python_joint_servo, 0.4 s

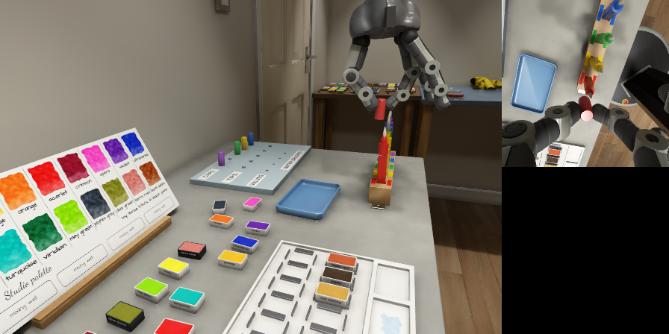R joints -98 24 -61 135 19 48 128, 319 239 198, -4 -3 -100, -62 -79 5, 9, tips 0 -16 175, 30 94 176, 0 16 177, -30 96 176. Torso joints 829. Base. Camera -135 738 302, 84 -42 -34, -46 -89 -4
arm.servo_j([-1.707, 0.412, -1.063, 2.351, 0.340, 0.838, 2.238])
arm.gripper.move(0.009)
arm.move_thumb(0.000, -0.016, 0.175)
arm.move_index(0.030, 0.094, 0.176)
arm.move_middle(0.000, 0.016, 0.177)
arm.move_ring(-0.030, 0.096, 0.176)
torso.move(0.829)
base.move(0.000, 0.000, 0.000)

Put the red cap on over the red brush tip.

arm.servo_j([-1.725, 0.365, -1.040, 2.398, 0.290, 0.781, 2.308])
arm.gripper.move(0.000)
arm.move_thumb(0.000, 0.012, 0.159)
arm.move_middle(0.000, -0.029, 0.149)
arm.move_ring(-0.030, 0.095, 0.176)
